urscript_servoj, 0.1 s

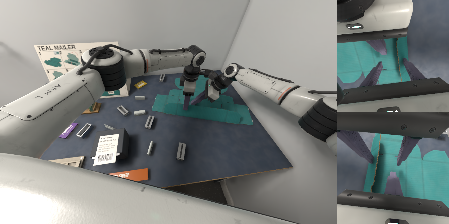R joints 78 16 -93 48 113 -62 -65, 611 -36 19, 4 50 -87, 100 -3 3, 0. L joints 87 -1 -99 49 92 -80 -38, 579 7 50, 5 0 -100, -100 -3 -5, 77. Torso joints 345. Base. Head 12 52. Camera 140 16 507, 60 13 -79, 21 -98 0
servoj([1.3669, 0.2764, -1.6269, 0.8363, 1.9679, -1.0764, -1.1427]) # right
rq_move(255) # right
servoj([1.5217, -0.0106, -1.7303, 0.8511, 1.5988, -1.3891, -0.6711]) # left
rq_move(102) # left
set_torso([0.345])
set_base([0.000, 0.000, 0.0000])
set_head([0.2091, 0.9089])

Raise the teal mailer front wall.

servoj([1.3383, 0.2427, -1.6388, 0.7732, 1.9678, -1.0994, -1.1687]) # right
rq_move(254) # right
servoj([1.4827, -0.0771, -1.7314, 0.6907, 1.5834, -1.3618, -0.7574]) # left
rq_move(103) # left
set_torso([0.343])
set_base([0.000, 0.000, 0.0002])
set_head([0.2073, 0.9074])
